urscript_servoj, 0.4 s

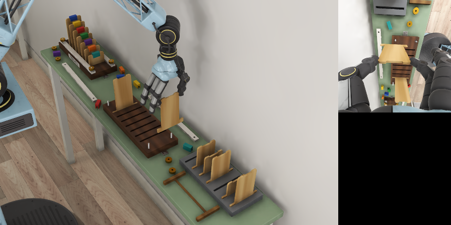R joints 6 30 -20 107 14 45 143, 649 -237 231, 1 -1 -100, -100 -6 -1, 76, tips 0 -52 176, 30 97 175, 0 48 177, -30 97 175. Torso joints 569. Base. Camera -60 -1420 1284, 40 66 -63, 86 -51 0
servoj([0.1033, 0.5247, -0.3567, 1.8643, 0.2459, 0.7816, 2.4910])
rq_move(128)
set_thumb([0.000, -0.052, 0.176])
set_index([0.030, 0.097, 0.175])
set_middle([0.000, 0.048, 0.177])
set_ring([-0.030, 0.097, 0.175])
set_torso([0.569])
set_base([0.000, 0.000, 0.0000])

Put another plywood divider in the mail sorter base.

servoj([-0.0605, 0.4502, -0.3629, 2.0278, 0.2386, 0.6976, 2.6271])
rq_move(152)
set_thumb([0.000, -0.029, 0.172])
set_index([0.030, 0.095, 0.176])
set_middle([0.000, 0.015, 0.171])
set_ring([-0.030, 0.095, 0.176])
set_base([0.000, 0.000, 0.0001])
